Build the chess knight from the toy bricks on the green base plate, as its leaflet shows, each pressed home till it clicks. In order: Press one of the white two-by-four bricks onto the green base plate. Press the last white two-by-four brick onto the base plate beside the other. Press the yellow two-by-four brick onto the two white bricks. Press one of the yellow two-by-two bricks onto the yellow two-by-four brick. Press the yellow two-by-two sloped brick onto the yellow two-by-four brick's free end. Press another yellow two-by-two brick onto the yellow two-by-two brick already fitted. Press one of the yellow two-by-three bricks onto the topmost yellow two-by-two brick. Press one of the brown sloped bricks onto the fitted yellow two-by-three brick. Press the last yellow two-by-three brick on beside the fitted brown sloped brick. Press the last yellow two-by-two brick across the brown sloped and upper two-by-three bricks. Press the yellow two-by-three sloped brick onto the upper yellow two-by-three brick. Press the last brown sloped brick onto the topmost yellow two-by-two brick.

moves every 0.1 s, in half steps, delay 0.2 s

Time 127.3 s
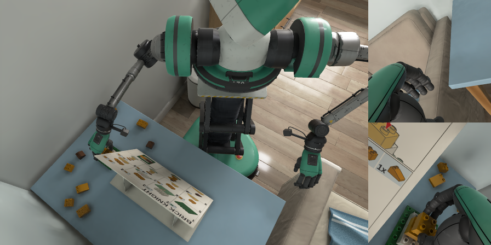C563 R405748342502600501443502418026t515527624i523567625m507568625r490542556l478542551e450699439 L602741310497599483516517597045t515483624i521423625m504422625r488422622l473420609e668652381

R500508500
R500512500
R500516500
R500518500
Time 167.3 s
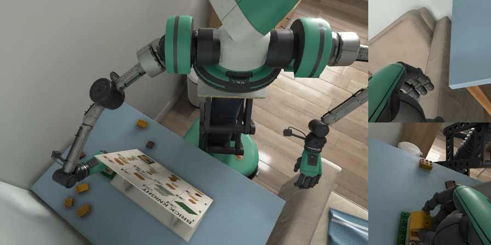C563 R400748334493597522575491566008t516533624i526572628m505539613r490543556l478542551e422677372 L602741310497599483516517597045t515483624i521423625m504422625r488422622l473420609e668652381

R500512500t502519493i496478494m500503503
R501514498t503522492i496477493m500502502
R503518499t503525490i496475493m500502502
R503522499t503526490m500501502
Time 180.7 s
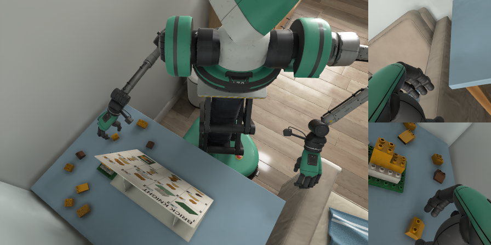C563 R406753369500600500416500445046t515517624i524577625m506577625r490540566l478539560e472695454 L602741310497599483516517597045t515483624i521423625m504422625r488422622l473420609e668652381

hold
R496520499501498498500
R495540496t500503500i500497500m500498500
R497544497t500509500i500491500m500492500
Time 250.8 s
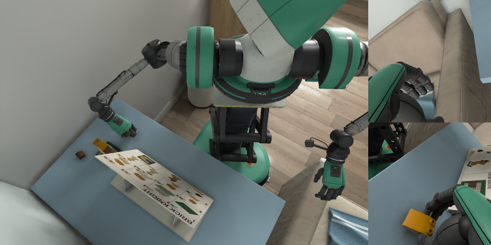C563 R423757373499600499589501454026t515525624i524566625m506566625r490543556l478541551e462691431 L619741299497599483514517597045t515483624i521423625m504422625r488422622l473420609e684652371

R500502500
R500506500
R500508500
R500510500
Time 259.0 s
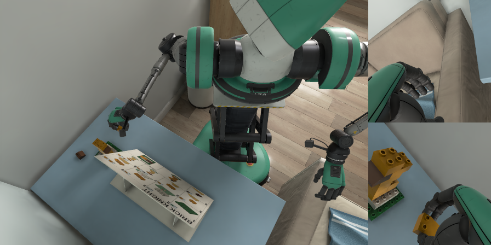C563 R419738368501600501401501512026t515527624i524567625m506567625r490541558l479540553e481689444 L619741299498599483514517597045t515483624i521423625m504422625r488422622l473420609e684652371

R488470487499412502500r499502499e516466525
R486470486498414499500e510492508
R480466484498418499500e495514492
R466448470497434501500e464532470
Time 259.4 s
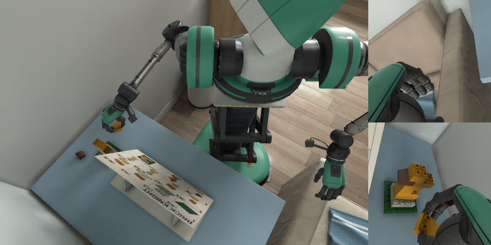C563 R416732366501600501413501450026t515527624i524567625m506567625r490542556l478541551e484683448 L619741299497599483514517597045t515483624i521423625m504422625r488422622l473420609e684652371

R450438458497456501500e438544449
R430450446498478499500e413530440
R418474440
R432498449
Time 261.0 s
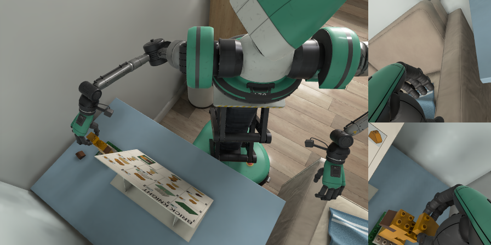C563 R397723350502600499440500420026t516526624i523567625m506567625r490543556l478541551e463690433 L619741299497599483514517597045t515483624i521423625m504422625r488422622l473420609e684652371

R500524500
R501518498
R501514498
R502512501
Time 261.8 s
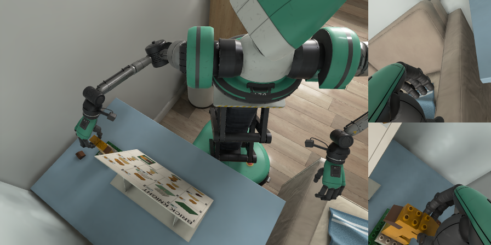C563 R397730349501600499441500420026t516526624i523567625m506566625r490543556l478541551e464692432 L620741299497599483514517597045t515483624i521423625m504422625r488422622l473420609e684652371

hold
R502514501
hold
hold
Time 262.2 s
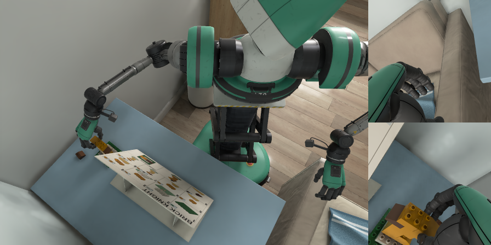C563 R397731349501600499440499420026t515526624i523567625m506566624r490543556l478541551e465692432 L620741299497599483514517597045t515483624i521423625m504422625r488422622l473420609e684652371

R500506500t501515496i500493498m500494498
R500500500500500500500t500501500i500499500m500499500
R500500500t500499500i500501500m500501500
Rt500499500i500502500m500502500
Rt500499500i500502500m500502500
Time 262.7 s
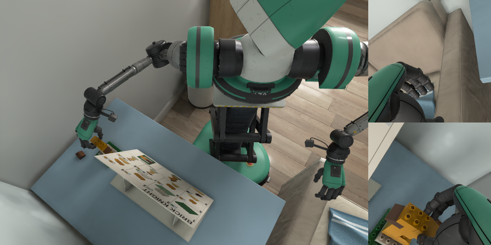C563 R397731349501600499440499420029t515524624i523568625m506567625r490543556l478541551e465692432 L619741299497599483514517597045t515483624i521423625m504422625r488422622l473420609e684652371

Rt500498500i500503500m500503500
Rt500492500i500507500m500507500r500498504l500500502
R500496500t500494500m500507500r500499504l500499503
R500478500r500498507l501498506
R496456499500504500500i500502500
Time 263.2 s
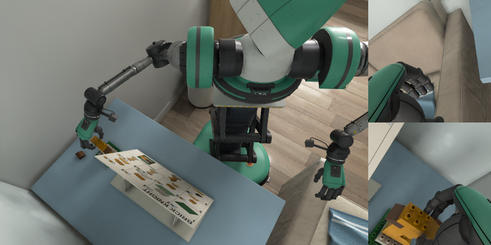C563 R397731349501600499440499420042t515518624i523575625m506575625r490542558l478541553e465692432 L619741299498599483514517597045t515483624i521423625m504422625r488422622l473420609e684652371

R477434498500526500500t500499500m500501500r500500504l500500503
R455426496500550500500r500500502l500500502
R433446492500568500500r500500502
R419476489500578500500e443490451
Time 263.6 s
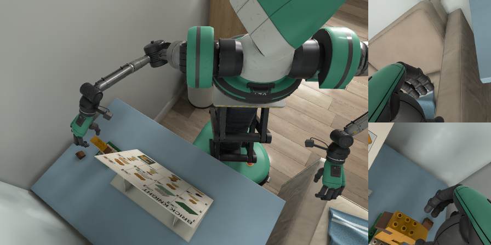C563 R392719349501600499427500432045t515517624i523577625m506577625r490541564l478540557e460691430 L620741299497599483514517597045t515483624i521423625m504422625r488422622l473420609e684652371

R421510490500582500500r500500502l501500501
R431534491502582501500t500501500l501500501
R447552493502582501500
R460564494502582501500
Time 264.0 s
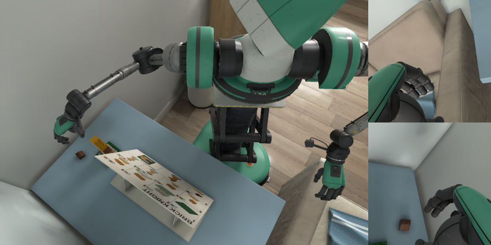C563 R376719347501600499401501484045t515516624i523577625m506577625r490541566l479539559e450690419 L619741299498599483514517597045t515483624i521423625m504422625r488422622l473420609e684652371

R472576496502582501500e472506432
R478582496502580501500e476506427
R480588497502576501500e481508418
R480586497500570500500t500499500
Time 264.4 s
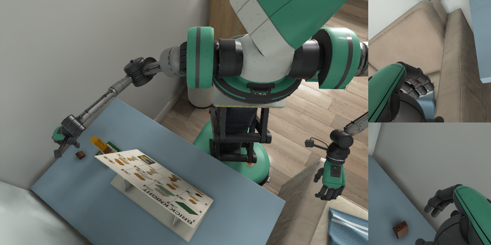C563 R370735346501600500409501542045t515517624i523577625m506577625r490541566l479539559e444692404 L619741299497599483514517597045t515483624i521423625m504422625r488422622l473420609e684652371

R485570499499550502500
R492548499501528503500
R496524500
R499508502500502500500
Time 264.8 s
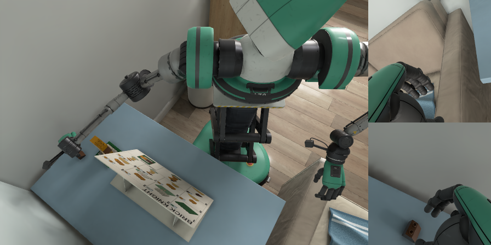C563 R366750346500600500432500573045t515517624i523577625m506577625r490541566l479539559e442693389 L619741299498599483514517597045t515483624i521423625m504422625r488422622l473420609e684652371

hold
R500500500
hold
R500502500
R504522501
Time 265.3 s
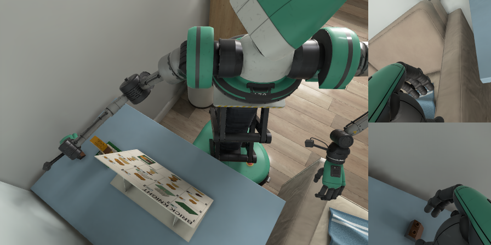C563 R366751346500600500433500574045t515516624i523577625m506577625r490541566l479539559e442693388 L619741299497599483514517597045t515483624i521423625m504422625r488422622l473420609e684652371

R505544504t500502500i501498500m500498500
R503550503t500508500i501492500m500492500
R500544500t500512500i500489500m500489500
R500526500t500511500i500489500m500489500
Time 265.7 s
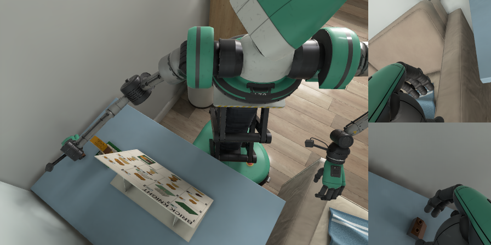C563 R366757346500600500432500574044t515517624i524576625m506576625r490541566l479539559e444695387 L619741299497599483514517597045t515483624i521423625m504422625r488422622l473420609e684652371

R502508501500498500500t500508500i500496500m500496500
Rt500504499m500499499
R500502500t501515496i498494498m500494497r500500497l500500498
Rt503525491i498488496m500488495
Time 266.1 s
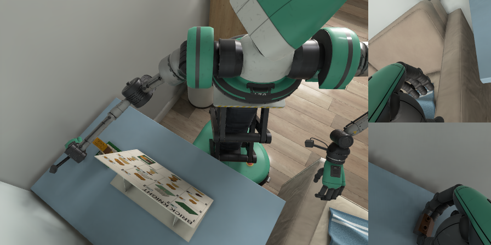C563 R366761346500600500432500573028t515525625i524568626m506568626r490541566l479539559e444696386 L619741299497599483514517597045t515483624i521423625m504422625r488422622l473420609e684652371

Rt503527490i498487496m500487495r500500497l501500497
R500496500t503528490i498484496m499485495r500500497
R500474500l501501498
R503444503i498484495r500500497l500500498
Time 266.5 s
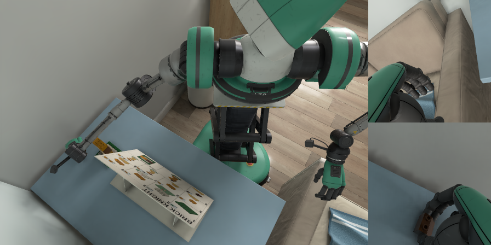C563 R366761346500600500432500573026t515527624i524567625m507568625r490541563l479539557e444696386 L619741299497599483514517597045t515483624i521423625m504422625r488422622l473420609e684652371

R519414524l500500498
R539398544r500501497l500500498
R554396563500498500500
R562402574r500501497l500501498e529498594
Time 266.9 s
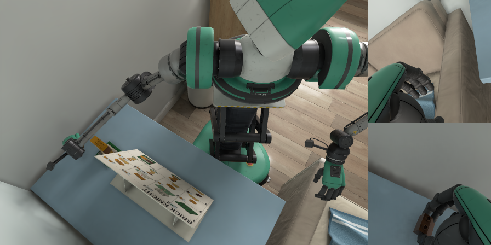C563 R369748349500600500432500573026t515526624i523567625m505567625r490541560l479540554e444695397 L619741299498599483514517597045t515483624i521423625m504422625r488422622l473420609e684652371

R564406579501498498500e535496590
R569412577501498498500
R582438573501498498500r500501499l500501499
R593472566501498498500e569512573
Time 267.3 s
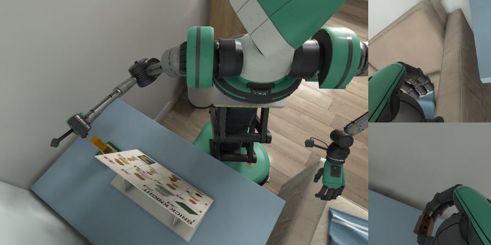C563 R382727364499600499430500572026t515526624i523567625m505567625r490542557l478541552e452695416 L619741299497599483514517597045t515483624i521423625m504422625r488422622l473420609e684652371

R593530543501496498500e573514561
R585582517e573518544
R579612500500498500500e570520530
R575616494500498500500e563516521
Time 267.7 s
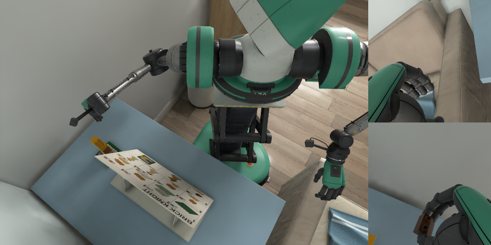C563 R401726375499600499428500570026t515526624i523567625m505567625r490542557l478542551e467698428 L620741299497599483514517597045t515483624i521423625m504422625r488422622l473420609e684652371

R573612497e558514517
R571600503500498500500e554510516
R560572510e545504517
R546542513e534496517
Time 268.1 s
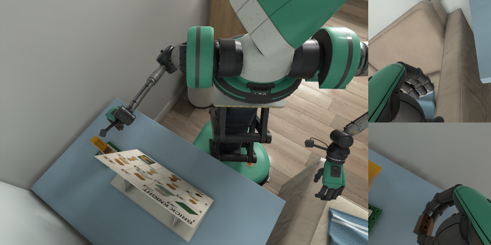C563 R417750375499600499428500569026t515526624i523567625m505567625r490542557l478542551e480701433 L619741299498599483514517597045t515483624i521423625m504422625r488422622l473420609e684652371

R524518509e519496511
R509506503499498497500
R500500500
hold
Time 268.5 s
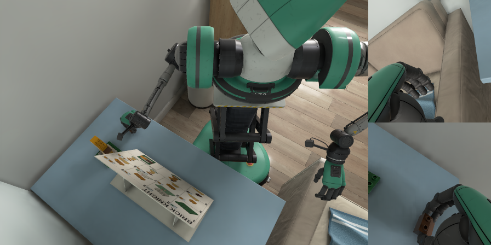C563 R425758377499600499427500569026t515526624i523567625m505567625r490542557l478542551e485701435 L619741299497599483514517597045t515483624i521423625m504422625r488422622l473420609e684652371

hold
hold
R500502500
R500506500t502529490r500501499
R500510500
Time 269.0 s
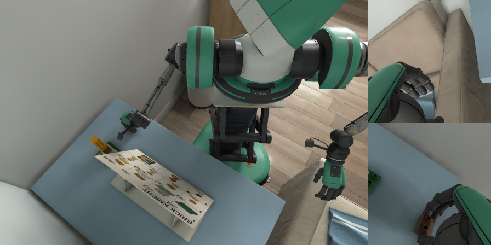C563 R425759377500600498427501568026t515526624i523567625m505567625r490542557l478542551e485701435 L619741299497599483514517597045t515483624i521423625m504422625r488422622l473420609e684652371

R500510500
R500510500
R500510500
R500510500
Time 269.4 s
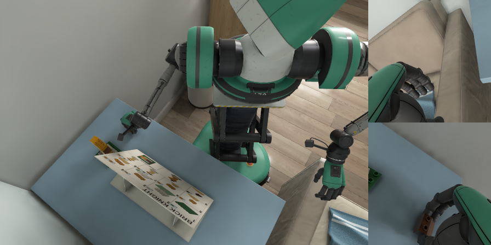C563 R425761377500600498427501568026t515526624i523566625m505567625r490543556l478542551e485701435 L619741299497599483514517597045t515483624i521423625m504422625r488422622l473420609e684652371

R500500500
hold
hold
hold
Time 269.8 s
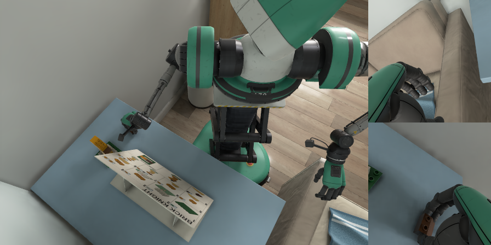C563 R425761377500600498427501568026t515526624i523566625m505567625r490543556l478542551e485701434 L620741299497599483514517597045t515483624i521423625m504422625r488422622l473420609e684652371

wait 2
Rt502525492i499488497m500488496
Rt501511498i500495499m500495499
R500498500t500499500i500501500m500501500e488492504
Rt500499500e485490505
Rt500499500i500502500m500502500
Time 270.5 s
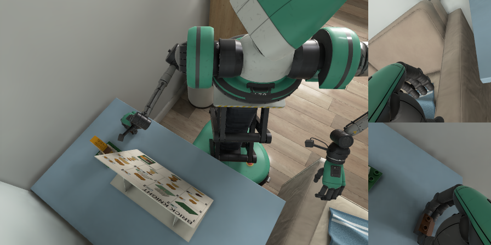C563 R425761377500600498427501568028t515524624i524567626m506567625r490543556l478542551e484701435 L619741299497599483514517597045t515483624i521423625m504422625r488422622l473420609e684652371

Rt500499500i500502500m500502500
R500500500t500496500i500504500m500504500r500500501
Rt500492500i500508500m500508500r500499502l501498503
Rt500494500m500506500r500498506l501498506
